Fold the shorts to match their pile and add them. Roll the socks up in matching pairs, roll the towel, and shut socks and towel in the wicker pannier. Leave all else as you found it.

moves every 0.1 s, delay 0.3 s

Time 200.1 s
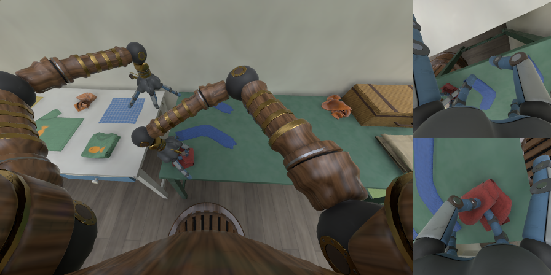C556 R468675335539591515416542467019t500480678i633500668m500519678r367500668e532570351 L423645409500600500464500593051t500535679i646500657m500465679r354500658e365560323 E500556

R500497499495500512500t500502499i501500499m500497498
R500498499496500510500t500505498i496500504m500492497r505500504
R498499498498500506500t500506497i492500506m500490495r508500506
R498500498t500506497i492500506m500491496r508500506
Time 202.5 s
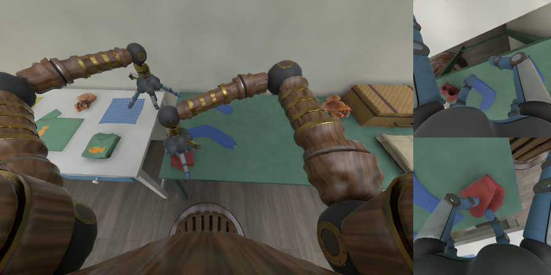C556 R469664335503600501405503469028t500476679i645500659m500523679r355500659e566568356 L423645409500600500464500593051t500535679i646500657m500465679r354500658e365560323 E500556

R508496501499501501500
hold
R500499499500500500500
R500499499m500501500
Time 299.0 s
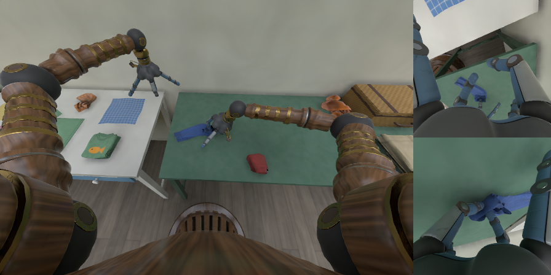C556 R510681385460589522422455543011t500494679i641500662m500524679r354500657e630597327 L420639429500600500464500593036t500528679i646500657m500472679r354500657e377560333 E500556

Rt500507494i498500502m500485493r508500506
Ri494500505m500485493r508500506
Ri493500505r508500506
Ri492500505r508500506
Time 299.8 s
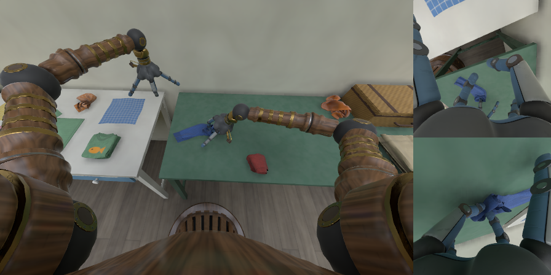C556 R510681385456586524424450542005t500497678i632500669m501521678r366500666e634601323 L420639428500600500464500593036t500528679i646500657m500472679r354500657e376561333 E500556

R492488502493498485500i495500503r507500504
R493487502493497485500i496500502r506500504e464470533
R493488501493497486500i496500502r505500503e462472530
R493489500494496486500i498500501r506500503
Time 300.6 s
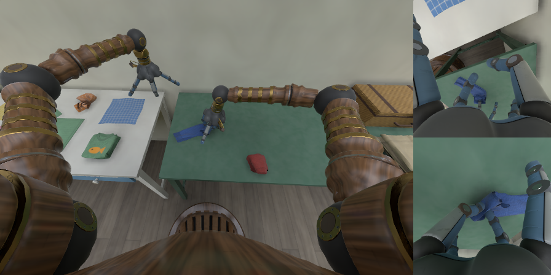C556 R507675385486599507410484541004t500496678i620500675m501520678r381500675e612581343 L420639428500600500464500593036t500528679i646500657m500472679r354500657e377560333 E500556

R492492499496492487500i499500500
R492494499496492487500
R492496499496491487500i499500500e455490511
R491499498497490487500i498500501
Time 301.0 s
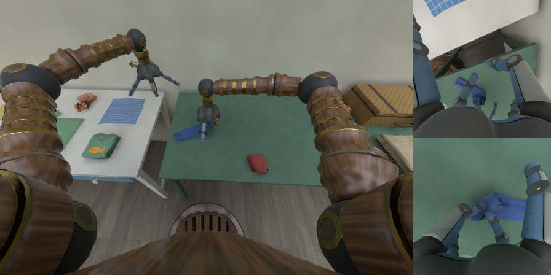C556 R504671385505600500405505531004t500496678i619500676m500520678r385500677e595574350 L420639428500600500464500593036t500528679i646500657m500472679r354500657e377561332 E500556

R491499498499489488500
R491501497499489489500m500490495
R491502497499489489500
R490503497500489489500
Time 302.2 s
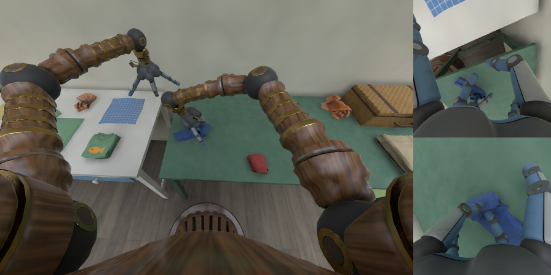C556 R492674384555583506417555491004t500496678i616500677m499519677r385500677e548572354 L420639428500600500464500593036t500528679i646500657m500472679r354500657e377560333 E500556

hold
hold
hold
R498501499499500505500t500507496i501500499r499500499
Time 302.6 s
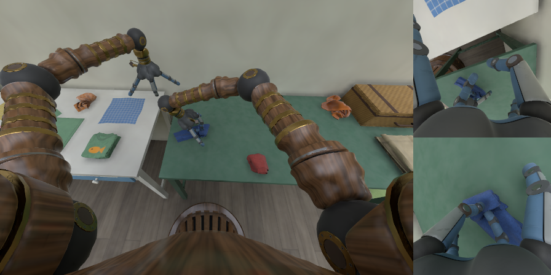C556 R491676384558581507419558491004t500496678i616500677m499519677r385500677e542574353 L420639428500600500464500593036t500528679i646500657m500472679r354500657e377560333 E500556

R496502499499500510500t500499498i510500494m501495498r489500495
R498501499499500511500t500487500i523500486m501502500r483500491
R499499499499500511500t500482501i522500486m501506501r477500486
R499499499499500512500t500481501i517500489m501507502r482500488
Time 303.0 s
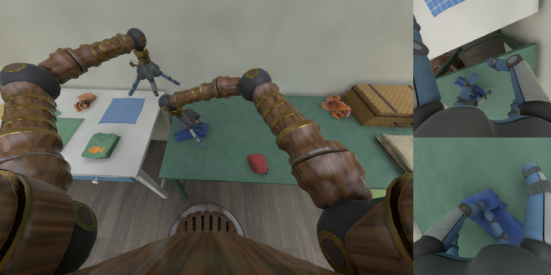C556 R490676384554584506417554490004t500496679i616500677m499519677r384500677e544574353 L420639428500600500464500593036t500528679i646500657m500472679r354500657e377560333 E500556

R499499499499500512500t500486500i511500492m500505502r485500489
R499499498499500512500t500495500i508500494
R499498498498500512500t500501500e525500500
R500498499498500511500
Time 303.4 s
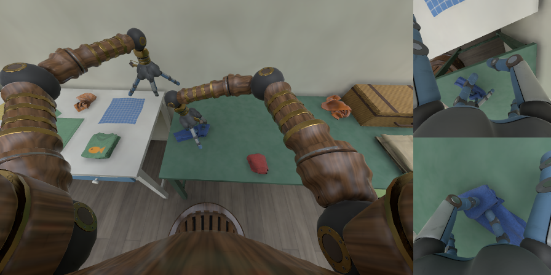C556 R489677384539592505409539489029t500476679i641500662m500524678r360500662e554574355 L420639428500600500464500593036t500528679i646500657m500472679r354500657e377560333 E500556

R500497499499500511500t500502500r497500498
R499498499499500510500
R499499499499500508500t500501500
R498499499r499500499
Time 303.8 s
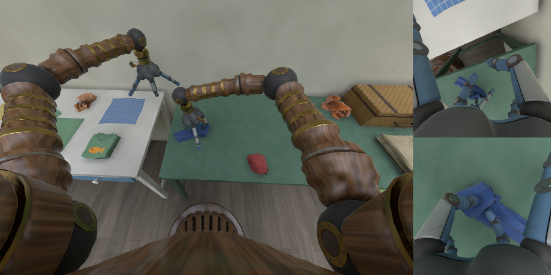C556 R487677383523597503403523488031t500475679i646500658m500525679r356500659e565574355 L420639428500600500464500593036t500528679i646500657m500472679r354500657e377560333 E500556

R498499498
hold
R500500499
hold
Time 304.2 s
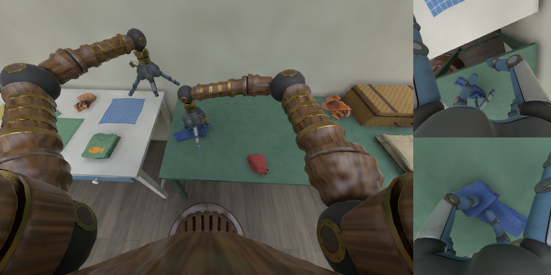C556 R486677383514599502402514488030t500475679i646500658m500525679r354500657e572575355 L420639428500600500464500593036t500528679i646500657m500472679r354500657e377560332 E500556

hold
Rt500501499
hold
R501494499500500501500
R502485499500500503500
R505480499500500505500
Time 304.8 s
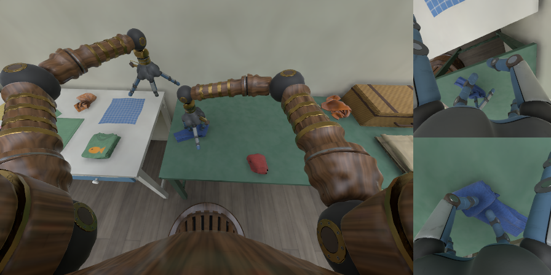C556 R485677383514599502402515488030t500475679i646500658m500525679r354500657e571576355 L420639428500600500464500593036t500528679i646500657m500472679r354500657e377560332 E500556

R507480499499500506500t500499501
R510483500499500505500e518493498
R513485501499500505500
R518486501500500505500
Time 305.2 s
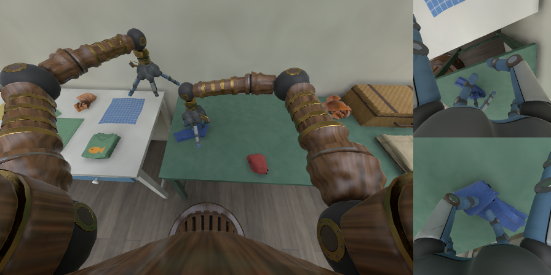C556 R486672383511599502401511488029t500476678i646500658m500525679r354500657e576574354 L420639428500600500464500593036t500528679i646500657m500472679r354500657e377560332 E500556

R523487501500500505500
R520491501499500503500
R510495500
hold
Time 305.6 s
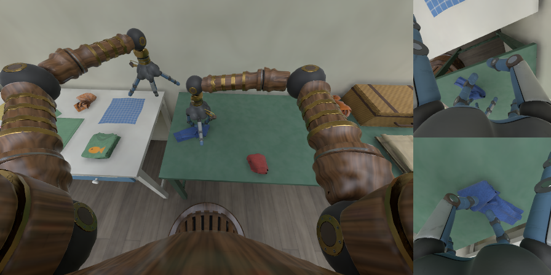C556 R491665384503600501401503488030t500475679i646500658m500525679r354500657e587570353 L420639428500600500464500593036t500528679i646500657m500472679r354500657e377560332 E500556

R500500499500500500500
hold
R503502499500501502500t500496500m500504500
R506507499500502507500t500494500m500506500
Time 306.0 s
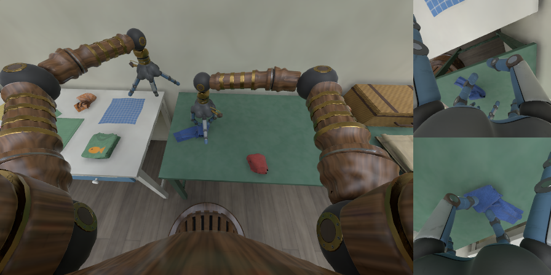C556 R495663384500600500401500488030t500475679i646500658m500525679r354500657e592570352 L420639428500600500464500593036t500528679i646500657m500472679r354500657e376560333 E500556

R509513500500503512500
R509515499499503514500e532524485
R507515499499503513500
R504515499500503510500
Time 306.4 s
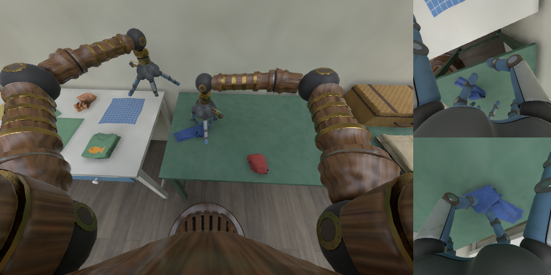C556 R496664384496600500401496489036t500472679i646500658m500528679r354500657e597573350 L420639428501600500464500593036t500528679i646500657m500472679r354500657e377560332 E500556

R502516499500502508500
R501515499
R501515499
R501515499
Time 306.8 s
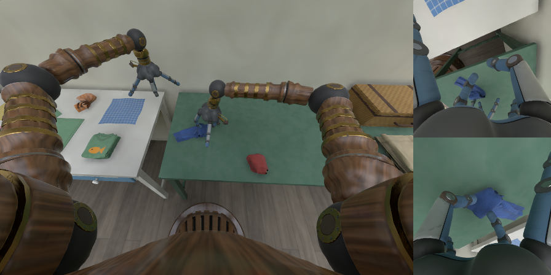C556 R498671384478597499403478494042t500469679i646500658m500531679r354500657e608583344 L420639428500600500464500593036t500528679i646500657m500472679r354500657e376560332 E500556

R501513499
R501507499
hold
Rt500498500
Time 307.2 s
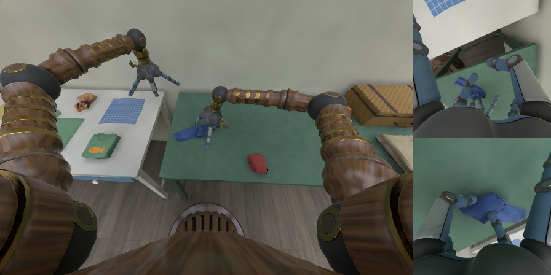C556 R498678385474597499404474495042t500469679i646500658m500531679r354500657e610589342 L420639428500600500464500593036t500528679i646500657m500472679r354500657e377560333 E500556

hold
Rt500503501m500496500
R499501498499499501500t500503501m500495500
R498501498499499503500t500504501m500495500e499503500
R498501498500500503500t500505500m500494500
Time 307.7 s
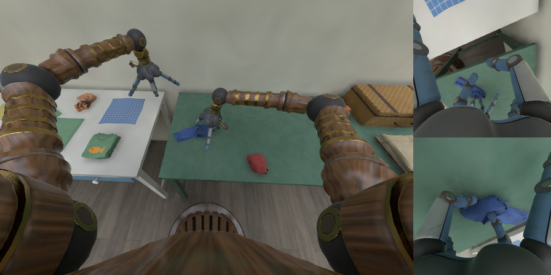C556 R498680385474597499404474495042t500470678i646500658m500531679r354500657e610590342 L420639428500600500464500593036t500528679i646500657m500472679r354500657e377561333 E500556

R498501498500500504500t500504500m500494499
R498501498500500504500t500505500m500494499
R499501499500500505500t500504500m501494500
R498501499500500505500t500504500
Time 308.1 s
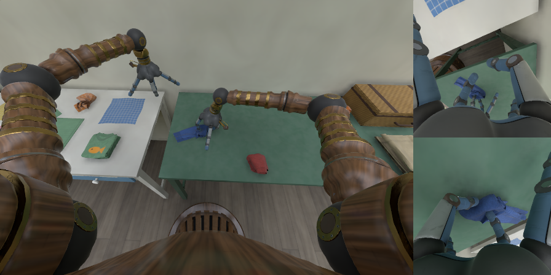C556 R497680384471596498405471494030t500476679i646500658m500526679r354500657e610590342 L420639428500600500464500593036t500528679i646500657m500472679r354500657e377560333 E500556

R498501498499500506500t500504500m501495500
R498501498499500507500t500504500m500493499
R499501499500500508500t500504500
R499501498500500509500t500505500m500493499
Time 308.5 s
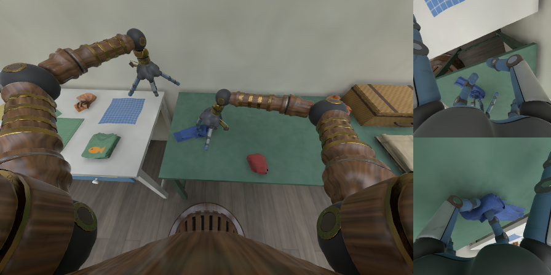C556 R496680385465594498407465494021t500481679i646500658m500521680r354500657e613593340 L420639428500600500464500593036t500528679i646500657m500472679r354500657e376560333 E500556

R498501498500500510500t500505500m500498499
R498502498499500511500t500502499m500494497
R498502499499500510500t500505497i498500502m499488494r504500503
R498502499t500507496i494500505m499483492r507500506
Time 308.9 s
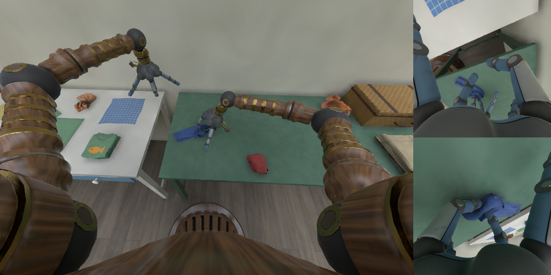C556 R495680384453588497412453495013t500486679i646500658m500518681r354500657e617599335 L420639428500600500464500593036t500528679i646500657m500472679r354500657e376560333 E500556

R498502499t500508496i490500508m499483492r508500506
Rr508500506
Ri492500506m499485492r508500506
Ri492500506r508500505
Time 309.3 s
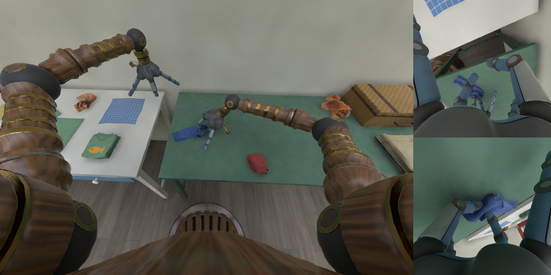C556 R494681384444583496418444495008t500488678i642500661m501516680r358500661e620607330 L420639428500600500464500593036t500528679i646500657m500472679r354500657e376560333 E500556

Ri492500505r508500505
Ri492500505r508500505
Ri493500504r508500505
R499499498500500498500i492500504r508500504e495494506
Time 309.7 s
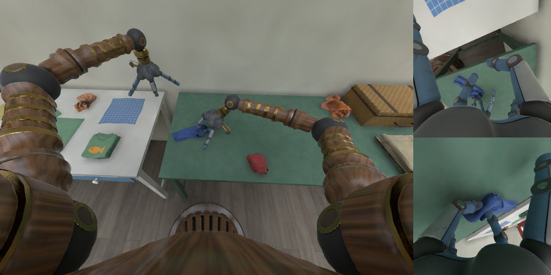C556 R494681384444583496418444495008t500489678i632500669m501516680r368500668e620607330 L420639428500600500464500593036t500528679i646500657m500472679r354500657e376560333 E500556

R498496498501500492500r508500504e489481516
R497493499501499487500i494500503r507500504e481472524
R495491499501499485500i494500503r505500503
R495491498501499484500r504500502
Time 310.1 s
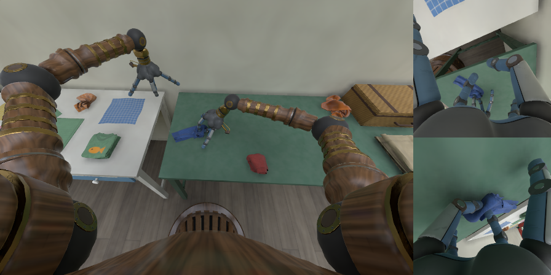C556 R493680384446584496416445495008t500488678i623500674m501516680r378500673e620606331 L420639428500600500464500593036t500528679i646500657m500472679r354500657e376560333 E500556

R495491498501499484500
R495490499501499484500
R494490498501499485500
R494491498502498485500e461474520
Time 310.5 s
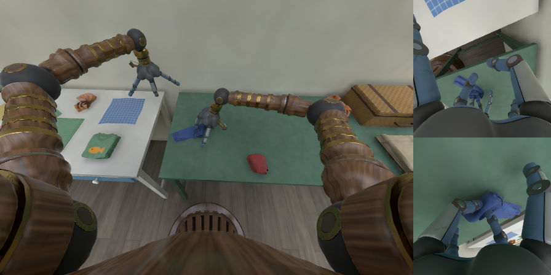C556 R492678384466594498406465493007t500488678i616500677m501515679r384500677e611593340 L420639428500600500464500593036t500528679i646500657m500472679r354500657e377560333 E500556

R493490498502497485500
R492489498502497485500
R491490497501496485500
R490490497501496485500
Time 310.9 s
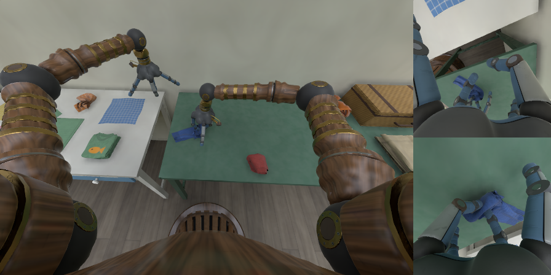C556 R490674384488599499401488490007t500488679i616500677m501514679r385500677e597582349 L420639428500600500464500593036t500528679i646500657m500472679r354500657e377560332 E500556

R489492497502496485500
R488494497503496485500
R488497496503495485500e450491504
R487499497503495486500e452493501
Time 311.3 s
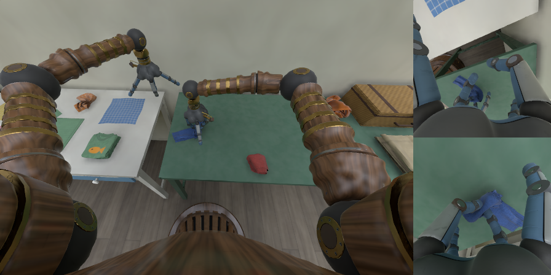C556 R488671383507600501401507485007t500488679i616500677m501514679r385500677e580573354 L420639428500600500464500593036t500528679i646500657m500472679r354500657e377560332 E500556

R486501496503494486500e450499499
R486503495503494487500e452501497
R486504495504494487500
R487503497504495488500
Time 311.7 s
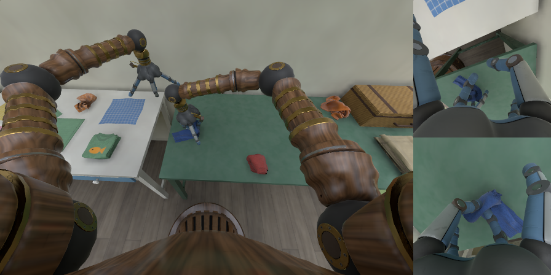C556 R482670382530595507407531479007t500488679i616500677m501514679r385500677e560570355 L420640428500600500464500593036t500528679i646500657m500472679r354500657e377561332 E500556

R488507496503497491500
R489510497503498492500
R489512497503498492500
R491512496502499493500
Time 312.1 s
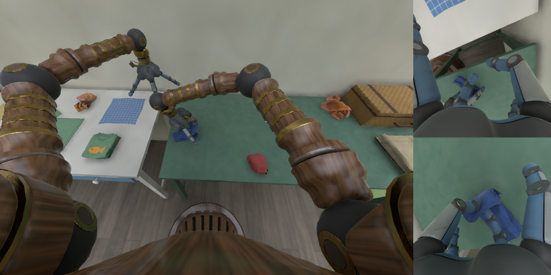C556 R476671381546587515417549473006t500488679i616500677m500513679r385500677e541569353 L420639428500600500464500593036t500528679i646500657m500472679r354500657e377560333 E500556

R496507497
hold
hold
R501499499
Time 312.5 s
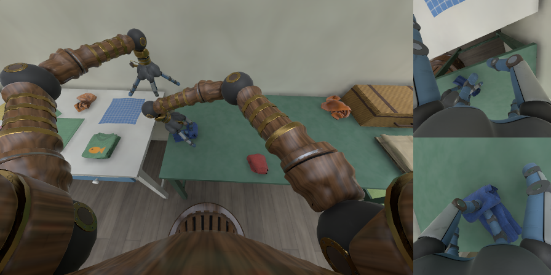C556 R472676380555581518423558474006t500488679i616500677m500513679r385500677e528575349 L420639428500600500464500593036t500528679i646500657m500472679r354500657e377560333 E500556

hold
hold
R501499499
hold
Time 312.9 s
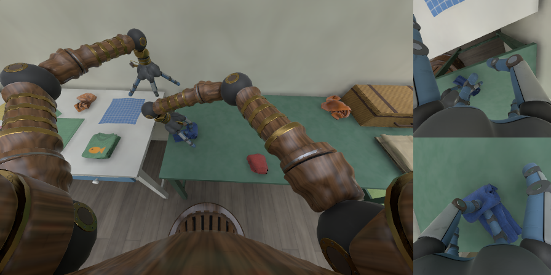C556 R472676380555581518423558474006t500488679i616500677m500513679r385500677e527575349 L420639428500600500464500593036t500528679i646500657m500472679r354500657e377560333 E500556

R502498500500499503500t500504497i505500497m500492495r494500497
R502498500499499507500t500496499i517500491m500501498r483500491
R501498500497500510500t500490500i521500488m500510500r474500484
R500499499497500510500t500489500i520500487m500512501r480500487e520496505
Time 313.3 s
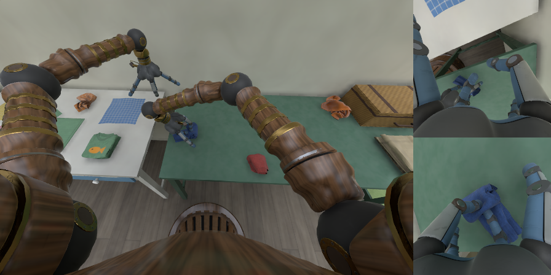C556 R472676380555581518423558474006t500488679i616500677m500513679r385500677e527575349 L420639428500600500464500593036t500528679i646500657m500472679r354500657e377560333 E500556

R499499498497500510500t500490500i513500490m499511501r486500489
R498498498497500509500t500494500i510500491m499505501r492500493
R499498498497500509500t500499500m500501500
R500499499497500510500t500499500
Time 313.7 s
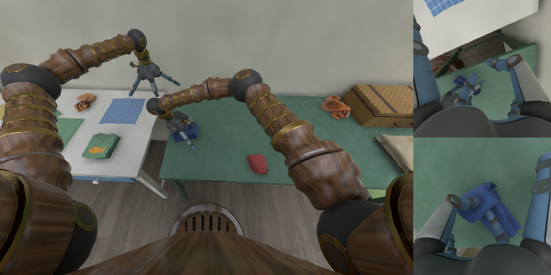C556 R472677380543589516416546471026t500477679i638500664m500522678r361500663e535574352 L420640428500600500464500593036t500528679i646500657m500472679r354500657e377561333 E500556

R500499499497500510500t500503499i501500500m500495498r500500501
R499498498496500510500t500506498i497500503m500491496r503500503
R498498498497500508500t500508497i492500506m500489495r508500506
R499499499498500506500i492500506r508500506
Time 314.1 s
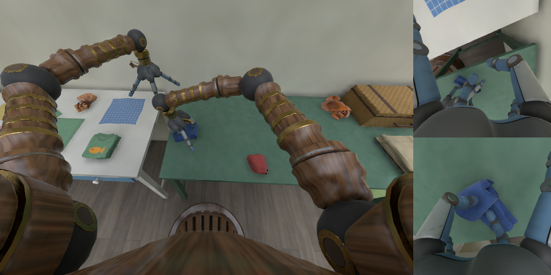C556 R470676380530595511410532469032t500473678i645500658m500525679r355500657e545573354 L420640428500600500464500593036t500528679i646500657m500472679r354500657e377561333 E500556

R498499498499500504500t500502499i492500506m500497499r508500506
R498499498t500499501i492500506m500502501r508500506
Rt500498501i492500505m500504502r508500505
Rt500497502i493500505m500504503r507500505
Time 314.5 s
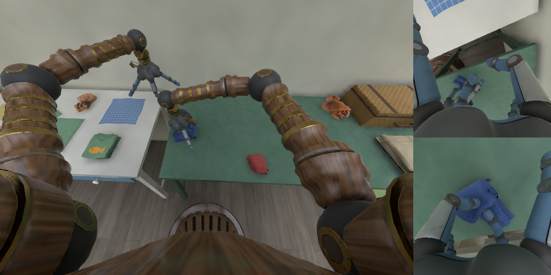C556 R469676379520598507408521468015t500481676i638500663m500515674r362500663e552575355 L420640428500600500464500593036t500528679i646500657m500472679r354500657e377561333 E500556

Ri497500502m500504502r503500502
Rt500498501i503500499m500503502r497500499
Ri506500496r494500496
Ri507500495r493500495
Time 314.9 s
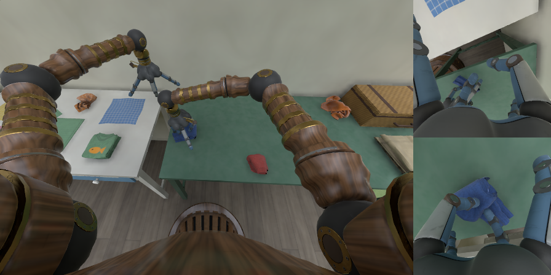C556 R468676379520598507408521468021t500478677i630500670m500519677r370500670e552575355 L420640428500600500464500593036t500528679i646500657m500472679r354500657e377561333 E500556

R501497499499500502500i507500495m500501501r493500495
R500490498498500505500i506500495r494500495
R500484498498500507500t500498501i509500492m500504501r491500492e515494502
R501483499497500508500
R503485499497500507500
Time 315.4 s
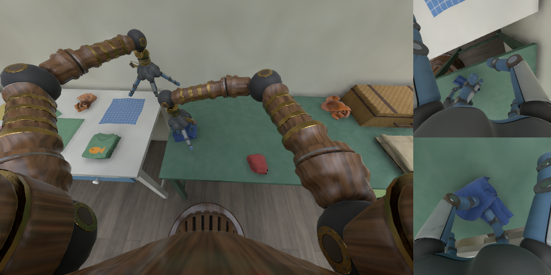C556 R468676379519598507408521468024t500477678i635500666m500521678r365500666e553575355 L420640428500600500464500593036t500528679i646500657m500472679r354500657e377561333 E500556

R506486501498500505500
R510487502499500504500i501500500r499500500
R513488503499500504500
R516490504498500504500
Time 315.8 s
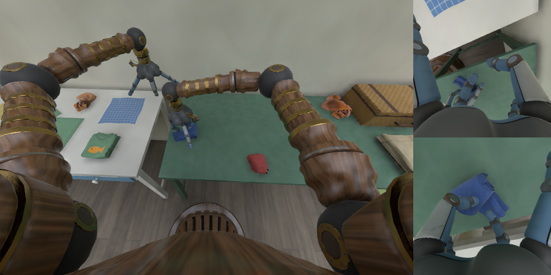C556 R468668378508600503406509467029t500475679i645500658m500524679r355500658e561571355 L420638428500600500464500593036t500528679i646500657m500472679r354500657e377560333 E500556

R519491504498500504500
R518493504499501503500e519499498
R511497502
R503499500
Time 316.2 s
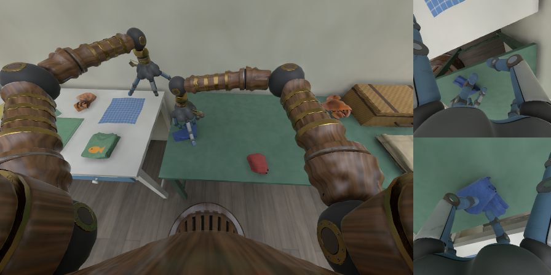C556 R473663380502600501406503467030t500475679i646500657m500525679r354500657e570571355 L420638428500600500464500593036t500528679i646500657m500472679r354500657e377560333 E500556

hold
hold
hold
hold
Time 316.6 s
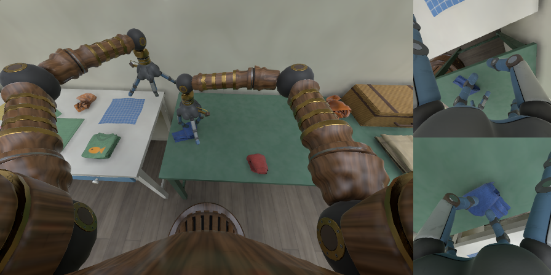C556 R477663382500600500405500468030t500475679i646500658m500525679r354500658e576571355 L420639428500600500464500593036t500528679i646500657m500472679r354500657e377560333 E500556

hold
hold
R506505499499503506500t500496500m500504500
R511511499497506512500t500491500m500509500
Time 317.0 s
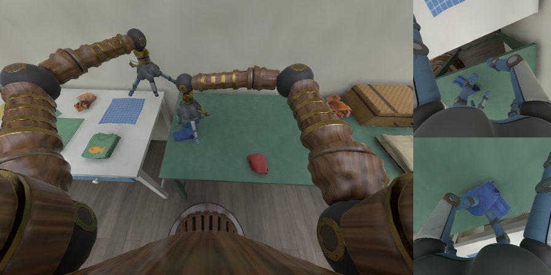C556 R477663382500600500405500468030t500475679i646500658m500525679r354500658e576571355 L420639428500600500464500593036t500528679i646500657m500472679r354500657e377560332 E500556

R513514499496508515500t500491500m500509500
R510514499497508515500m500507500
R506515499498507512500e525525489
R503515498498505509500e517520491
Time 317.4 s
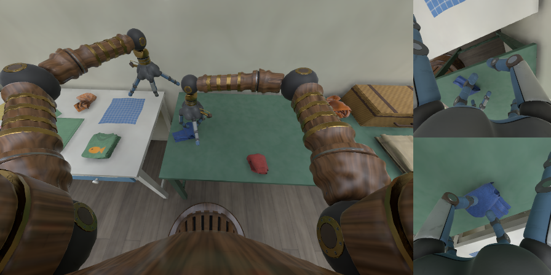C556 R479665382492600498404492472037t500471679i646500658m500528679r354500658e584575353 L420639428501600500464500593036t500528679i646500657m500472679r354500657e377560333 E500556

R501515498499503506500
R502516499
R501516499
R501514500
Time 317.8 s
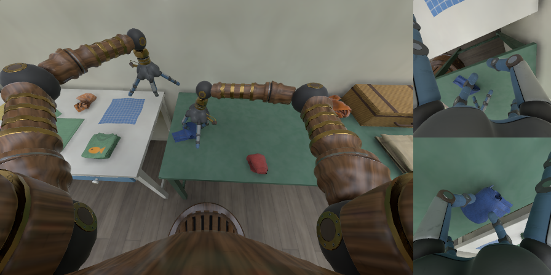C556 R480672381474596495405473483050t500466679i646500658m500535679r354500658e595585349 L420639428500600500464500593036t500528679i646500657m500472679r354500657e376560332 E500556

R501509499
hold
hold
hold
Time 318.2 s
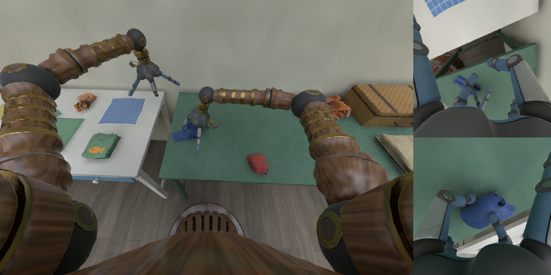C556 R480678382472596495406471484050t500465679i646500658m500535679r354500658e596590347 L420639428500600500464500593036t500528679i646500657m500472679r354500657e377560332 E500556

R500500498499500501500t500504500m500494500
R499501498499500502500
R498501499500500503500t500505500
R498500499500500504500t500504500m500494499
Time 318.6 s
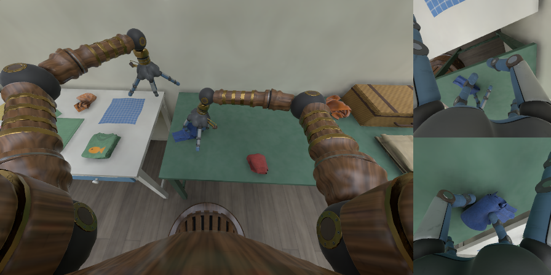C556 R480679381471596495406471484050t500466679i646500658m500535679r354500658e596591347 L420639428500600500464500593036t500528679i646500657m500472679r354500657e377560333 E500556

R499500498499500504500t500504501m500494500
R499500498499500505500t500504500
R499500499499500505500t500504500m500495500
R499501499499500506500t500505500m500494500e504508496
